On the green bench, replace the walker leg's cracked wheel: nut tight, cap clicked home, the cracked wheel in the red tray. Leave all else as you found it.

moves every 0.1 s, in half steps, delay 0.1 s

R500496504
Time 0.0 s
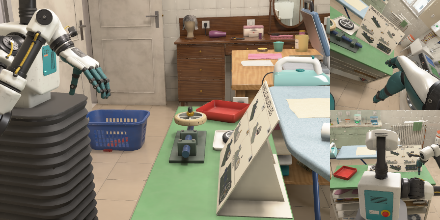C517 R439574557500600500595500467096t515488623i521606624m504606625r487607622l472604602e376580525

hold
Ri501500500r500489501l500498501
Ri502500500m501500500r500458494l502476507
Ri502500500m502500500r502437467l506446496
Rm502500500r503450448l507439468
Rl505462455
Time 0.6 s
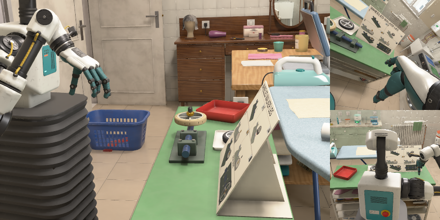C517 R439574557500600500595500467096t515488623i523605624m505606625r488562613l474576609e376580525

Rl501489465
Rl500500486
Rr500501495l501500495
Rl501501497
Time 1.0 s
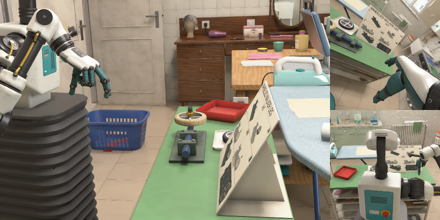C517 R439574557500600500595500467096t515488623i523606624m506606625r490539570l478538563e376580525

Rr500500498l501501499
R499498506502500501500r500500499l500501499
R498500508504500500500
R498500511506498501500
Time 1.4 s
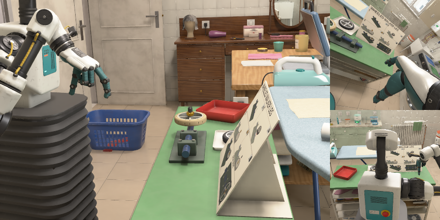C517 R439574557500600501595501467096t515488623i523606624m506606625r490540567l479539560e375580525

R497500512506498501500
R496502514508498502500
R494502517511498502500
R493502519512498503500
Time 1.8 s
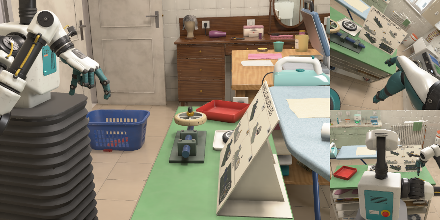C517 R438575559498600507595504469096t515488623i523606624m506606625r490540566l479539560e374580525

R492504521514498504500
R492504521517498503500
R491502523519498504500
R489500526520498505500
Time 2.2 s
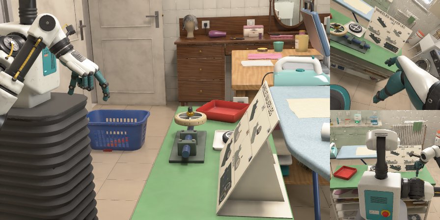C517 R437577563496598518595509471096t515488623i523606624m506606625r490540566l479539560e371580525

R490500529522500506500
R489498530526500507500
R488496532528500508500
R485494533530502509500
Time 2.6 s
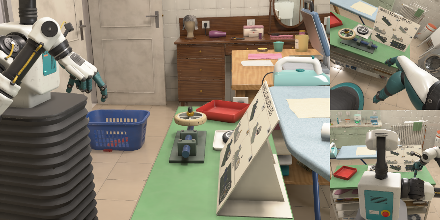C517 R434577569492594533595517474096t515488623i523606624m506606625r490540566l479539560e368580524

R486492534532502510500
R485488533533504511500
R486484534537504513500
R486478534537506516500
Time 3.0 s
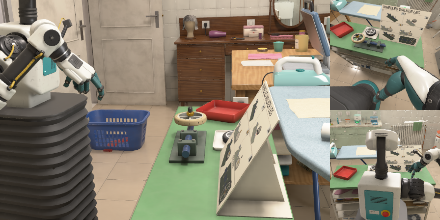C517 R430575577486581556592532478096t515488623i523606624m506606625r490540566l479539560e362578523

R486474534541508518500
R489470530542510519500
R491464527544512520500
R494460525546512521500
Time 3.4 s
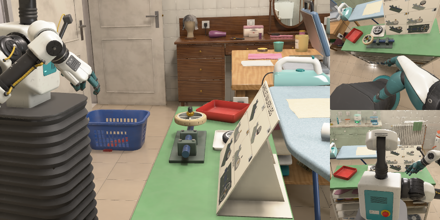C517 R427569584481558579586549485096t515488623i523606624m506606625r490540566l479539560e357577523

R498454520547514524500
R503450514549516527500
R509448508551518528500
R515446502553520532500
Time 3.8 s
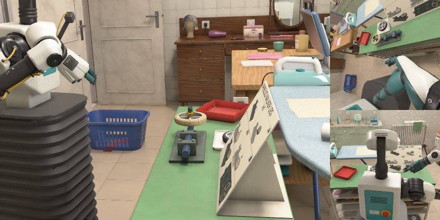C517 R427559588483523596574567497096t515488623i523606624m506606625r490540566l479539560e352574523

R521442492552522534500
R529442483553524537500e474472496
R536444475556526539500e474466496
R544448466557526541500e477472500
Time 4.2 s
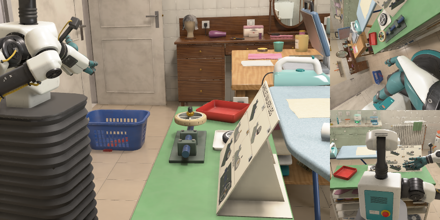C517 R432545585500482598555582515096t515488623i523606624m506606625r490540566l479539560e347568522

R550454453557528544500e483476497
R557462441559530545500e486478496
R562470432560530548500e486476501
R566480423562532549500e489478498
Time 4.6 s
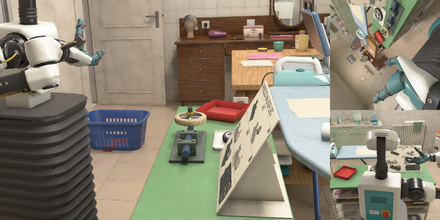C517 R444535572531447579533584543096t515488623i523606624m506606625r490540566l479539560e343562521

R566492414560532551500
R567506405562534552500
R567522398564536553500
R560538394566536554500
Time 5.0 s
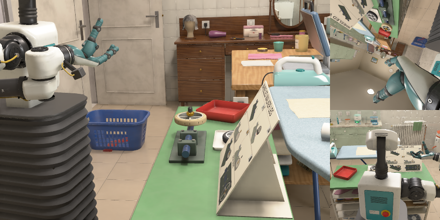C517 R459535551569439539518567572096t515488623i523606624m506606625r490540566l479539560e342555521

R556552389565538556500
R547566388565538556500
R540570396564540553500
R534556417554542549500
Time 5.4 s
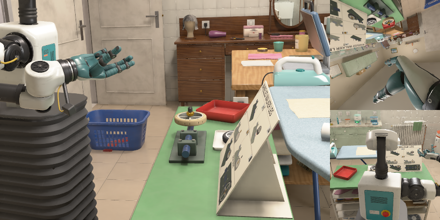C517 R471549525594466492520533592096t515488623i523606624m506606625r490540566l479539560e343548520

R531528449537540543500
R525506478523534540500
R517498499513530541500
R506504506510530541500
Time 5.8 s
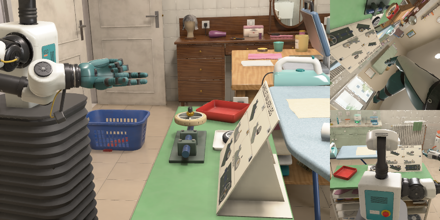C517 R477557513592502462537518591096t515488623i523606624m506606625r490540566l479539560e346536521

R492516509508528545500
R478534510509528547500
R459560513510524548500
R445586513513518548500
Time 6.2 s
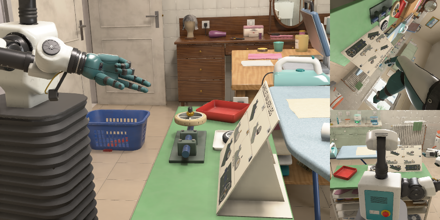C517 R474562513579530447547525584096t515488623i523606624m506606625r490540566l479539560e347526523

R436606524519508549500
R429608536523500547500
R443580529524502533500
R471540501521514515500
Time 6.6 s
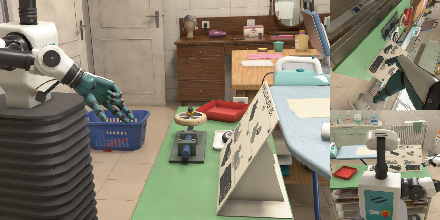C517 R459588518557564449542530586096t515488623i523606624m506606625r490540566l479539560e344537521

R492512474518526501500e491592495
R505504465518532494500e494616499
R508508467518532494500e503614507
R509510473518532494500e514598508
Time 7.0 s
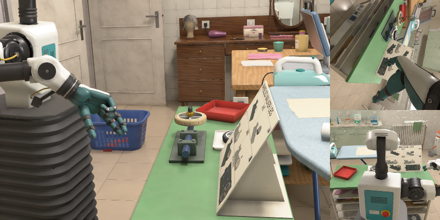C517 R457592513547572449558518580096t515488623i523606624m506606625r490540566l479539560e343558521

R512512479519532495500
R514516485521532496500
R516520489521530496500
R518520494521530496500
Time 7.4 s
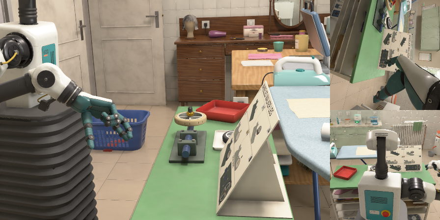C517 R459596508538579451575505566096t515488623i523606624m506606625r490540566l479539560e349578525

R522520502523530497500
R525522508524528498500
R526522516526528499500
R527522521525526501500
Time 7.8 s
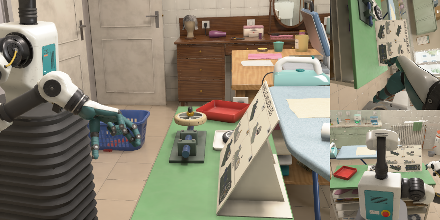C517 R463602509530586459587493548096t515488623i523606624m506606625r490540566l479539560e360595532

R530520528525526501500
R531518533527524502500
R533514539526522504500
R535512542526522504500
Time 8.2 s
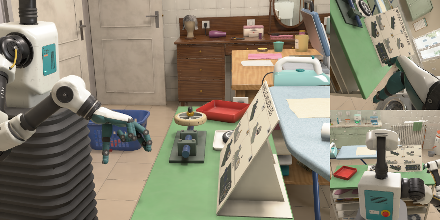C517 R469607514523593471594487531096t515488623i523606624m506606625r490540566l479539560e370604539

R536510548526520504500
R536508552525520506500
R536502557524518507500
R535500561525516508500
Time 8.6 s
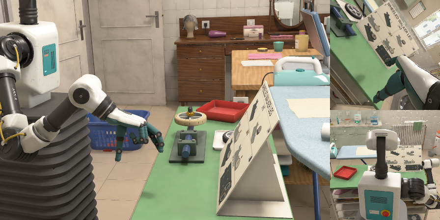C517 R477610526515598489598486511096t515488623i523606624m506606625r490540566l479539560e389612554

R534496563524516507500
R532492566524514507500
R531490568523512509500
R530486570521512508500
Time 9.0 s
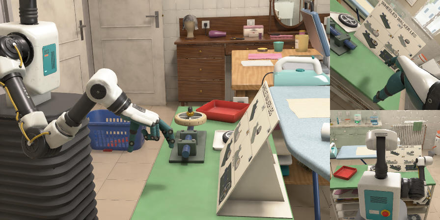C517 R485610540509599506600491498096t515488623i523606624m506606625r490540566l479539560e403612566

R527484570520512510500
R525480571519510511500
R524478573517508510500
R520476568515508509500
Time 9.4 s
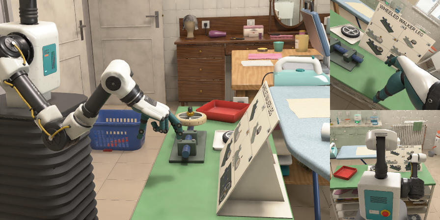C517 R491607555503598520599500489096t515488623i523606624m506606625r490540566l479539560e414610579

R513476555513514510500
R503480525505522510500
R493488489497528510500
R485492463490530508500
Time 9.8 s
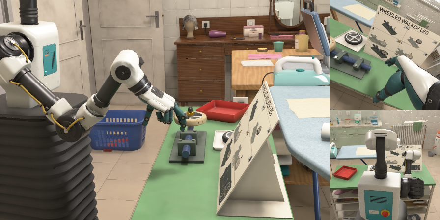C517 R493603563499596527597508477096t515488623i523606624m506606625r490540566l479539560e419607586

R478496452487530506500
R476496451486530503500
R476494455486528503500
R477492460488526504500
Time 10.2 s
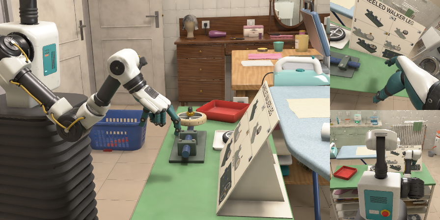C517 R489603553500598519589509455096t515488623i523606624m506606625r490540566l479539560e418608585

R478490463489524503500
R479490466489522503500
R479490469489520503500
R479490473489518503500
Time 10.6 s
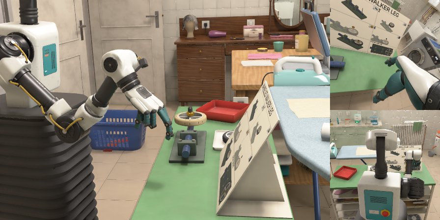C517 R484602544500599511579506439096t515488623i523606624m506606625r490540566l479539560e418608583

R480490476490516501500
R482490480493514500500
R485492482493514500500
R488492486495512501500
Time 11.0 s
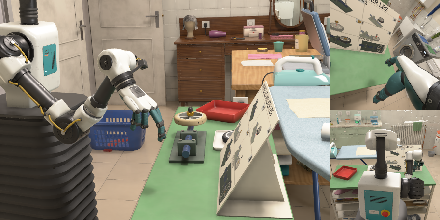C517 R480600538501600505572503430096t515488623i523606624m506606625r490540566l479539560e417609582

R487492490495510501500
R489492491495508501500
R493494496
R495494497497504501500
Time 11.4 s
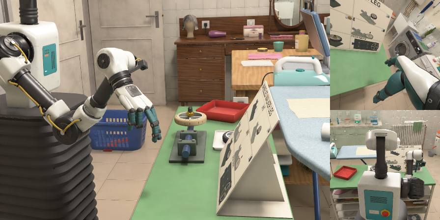C517 R478600535500600501566501425096t515488623i523606624m506606625r490540566l479539560e417609582

hold
hold
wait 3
R498494503
R497494505
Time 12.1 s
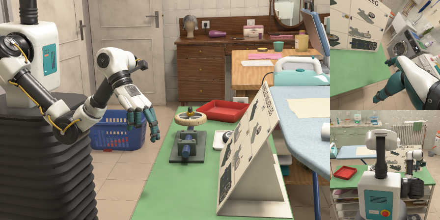C517 R478599535500600500565500424096t515488623i523606624m506606625r490540566l479539560e417608582

hold
R498496503
hold
hold
B500504501
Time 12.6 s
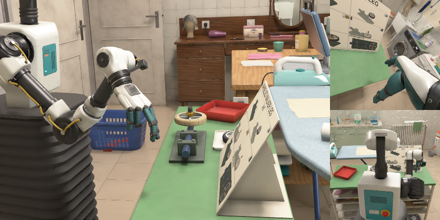C517 R477599535500600500565500424096t515488623i523606624m506606625r490540566l479539560e417608582

B500513503
B500524506
B500534510
B500543512
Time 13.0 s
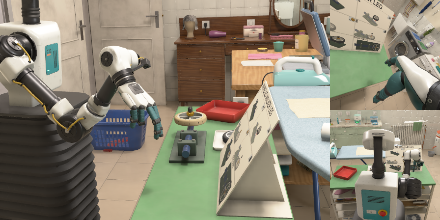C517 R482599546500600500567500426096t515488623i523606624m506606625r490540566l479539560e421608593

B500551514
B500557515
B499563517
B499567518
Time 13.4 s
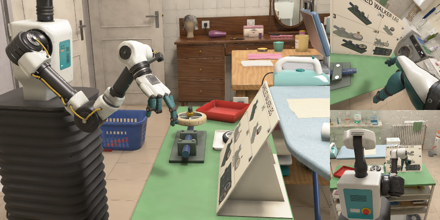C517 R494599574500600500570500429096t515488623i523606624m506606625r490540566l479539560e431608618

B499568519
B499568519
B499565518
B500561516
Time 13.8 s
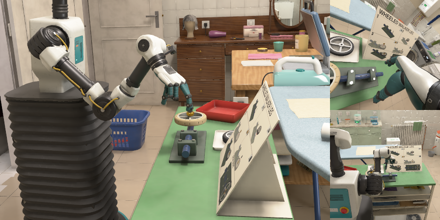C517 R507599609500600500574500433096t515488623i523606624m506606625r490540566l479539560e441608649

B500556515
B500549514
B499541511
B500531508
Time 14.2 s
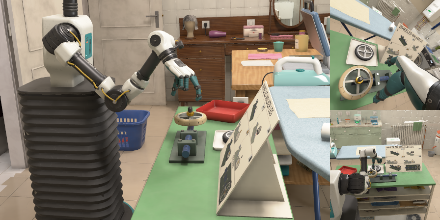C517 R515599636500600500577500436096t515488623i523606624m506606625r490540566l479539560e448609672

B500521506
B500510503
hold
hold
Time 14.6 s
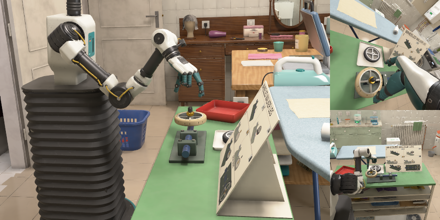C517 R517599642500600500577500436096t515488623i523606624m506606625r490540566l479539560e449608678

hold
hold
hold
R499500506t500508501i500489501m500492500
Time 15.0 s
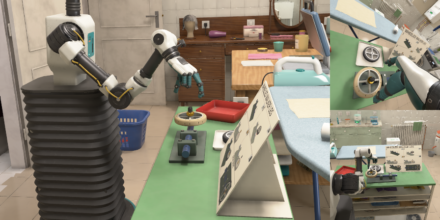C517 R517599642500600500577500436096t515488623i523606624m506606625r490540566l479539560e449608678

R498508503t500512501i500485501m500488500
R499510502t500513501i500487500m500488500
R500510504t500512500i501489500m500488500
R501508505t500513500i501488500m500488500
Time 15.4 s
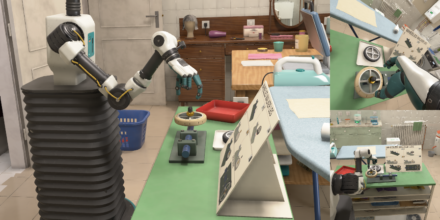C517 R517601642500600500577500437073t515503624i523588625m506592625r490540566l479539560e448610679

R500510507t500512500i500488500m500488500
R500512507t500512500i500488500m500488500
R500514507t500511500i500488500m500488500
R500516504t500509500i500489500m500488500
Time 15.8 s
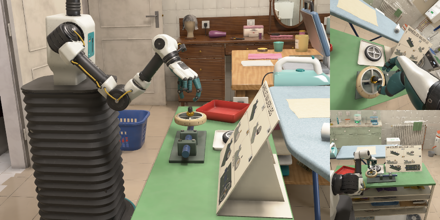C517 R518605643500600500577500436042t515518624i524573625m506576625r490540566l479539560e447611680

R499518506t500509500i500495500m500490500
R500516507t500503500i500497500m500495500
R500514507t500503500m500497500
R500512507i500498499m500498499
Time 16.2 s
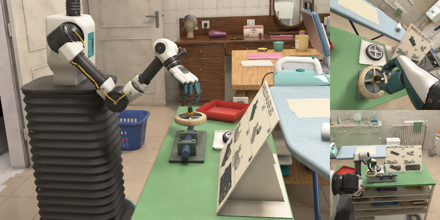C517 R518609644500600500577500436027t515524625i524566625m506567625r490540566l479539560e445613682

R500510504t501511497i499494498m500494498r500500498l500500498
R499506502t500505499i500498500m500498499r500500499l500500499
R499506502t501511497i499496499m500495498r500500498l500501498
R498508503t500499501i500502501m500501501r500500501l500500501
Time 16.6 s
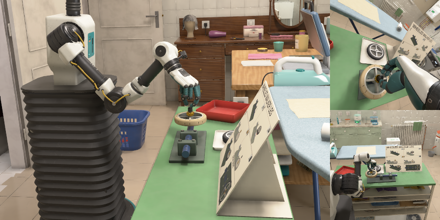C517 R518611644500600500577500436015t516532623i523562625m506563624r490540565l479539559e443614682

R500508504t499495502i500503501m500503502
R498506503m500504502
R499504502
R499504502t500499500
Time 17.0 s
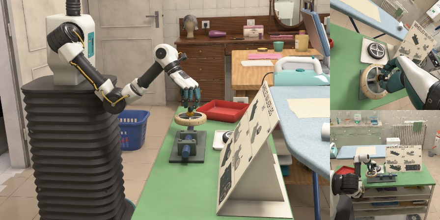C517 R518613644500600500577500437022t515528625i523565625m506565626r490540566l479539560e442615682

R499504502
R498504503
R498504503
R499502502
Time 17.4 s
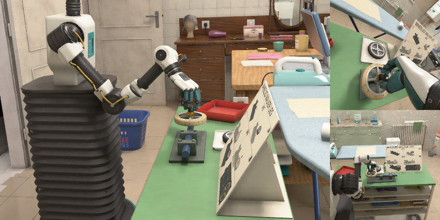C517 R518615644500600500577500436022t515528624i523565626m506565626r490540566l479539560e442616683

hold
hold
Rt500506500i500495500m500495500
hold
Ri500494500m500494500
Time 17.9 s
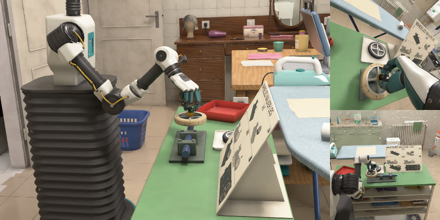C517 R518615644500600500577500436017t515531625i524563626m506563626r490540566l479539560e441616683

Rt500505500i500494500m500494500
Rt500500499i500494500m500499500
Rt501506498i500497499m500496498
Rt502518493i498493496m500491495r500500498l500501498
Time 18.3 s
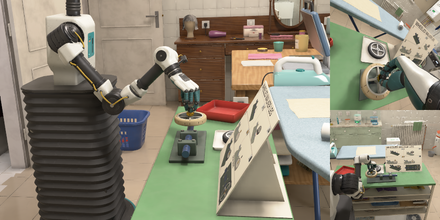C517 R518615644500600500577500436011t515533625i524558626m506561626r490540566l479539560e441616682

Rt502523491i498491495m499488494r500500497l501500497
Rt502521492l501500497
Ri498491497r500500497l501501497
Rm500489495r500500497l501500498
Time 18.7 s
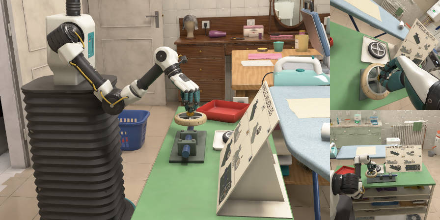C517 R518616644500600500577500437008t515535624i524557625m505559625r490540563l479539557e441616683

Rr500500497l500500498
Rr500500497l500500498
hold
Rr500501497l500501498
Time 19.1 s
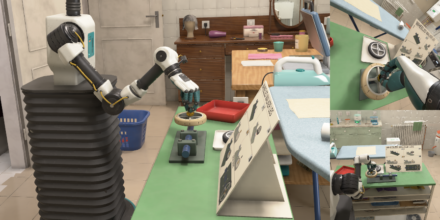C517 R518616644500600500577500437008t515535624i523557625m506559625r491540559l479540554e441616683

hold
R497492501
Rr499501499l500501499
hold
Rt502523491i498489495m500488494r499501499l500501499
Rt503526490i498487495m500486494r500501499
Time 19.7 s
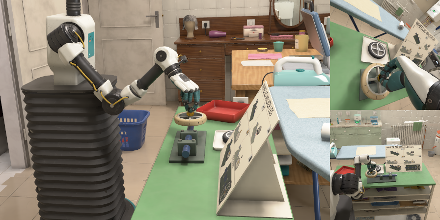C517 R518616644500600500577500437008t515535624i524557625m506559625r490542556l478542551e441616682

R499490502t503528487i497486494m499485492r500502499
R499482502
R499478502
R498482503t502524490i498487495m501487494
R498480503t501518494i499489496m502490496
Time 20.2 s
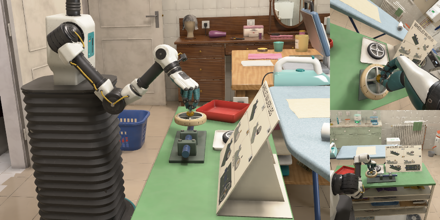C517 R518613644500600500577500436006t516537623i523558625m504559625r490543556l478542551e443615682

R498476503
R499478502t500519493
Rt501520492i498491496
hold
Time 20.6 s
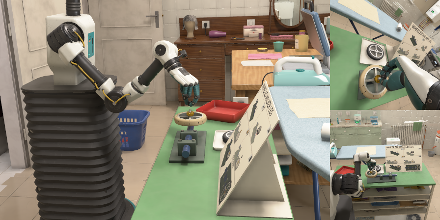C517 R518609644500600500577500436008t515535624i524557625m507559625r490543556l478542551e445613682

hold
hold
hold
R498498503
hold
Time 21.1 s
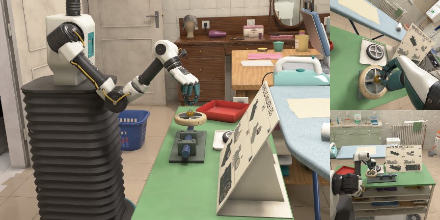C517 R518609644500600500577500436008t515536624i524557625m507559626r490543556l478542551e445613682

hold
hold
R494496482t501517494i498492497m499490495
R489496456t500515494
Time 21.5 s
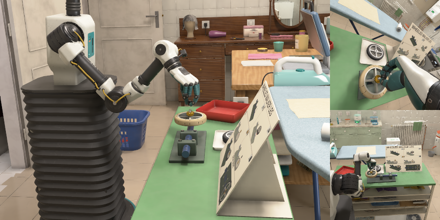C517 R518609643500600500577500437008t515536624i524558625m507559626r490543556l478542551e444613680

R482498429t500514495i498493498m499491496
R479498408m500492496
R475496398
R473496397
